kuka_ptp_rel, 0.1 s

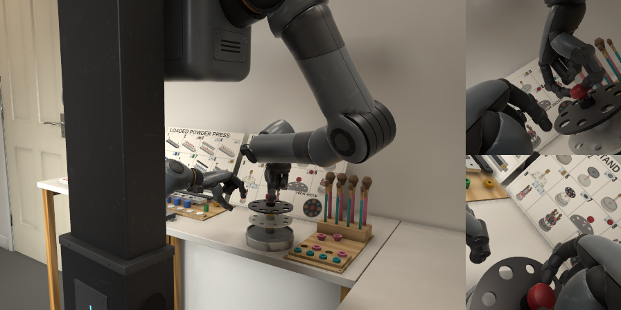R joints 10 34 -65 109 -5 -54 51, 410 -15 935, -1 1 -100, 89 45 -1, 13, tips 16 26 107, 26 66 109, 6 44 63, -13 42 57. L joints 2 48 -79 96 -83 -55 133, 347 74 926, 55 -21 -81, -80 14 -58, 21, tips 17 -21 123, 26 -72 124, 6 -44 75, -13 -40 67. Torso joints 886. Base. Camera -528 -605 1250, 77 61 -17, 62 -78 1

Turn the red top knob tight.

R: PTP_REL {A1 -2.52, A2 -5.50, A3 1.28, A4 -2.61, A5 -6.74, A6 -6.80, A7 7.87}
R: GRIP(0.0)
L: PTP_REL {A1 -0.01, A2 -0.04, A3 0.00, A4 0.02, A5 0.03, A6 -0.01, A7 -0.10}
L: GRIP(20.9)
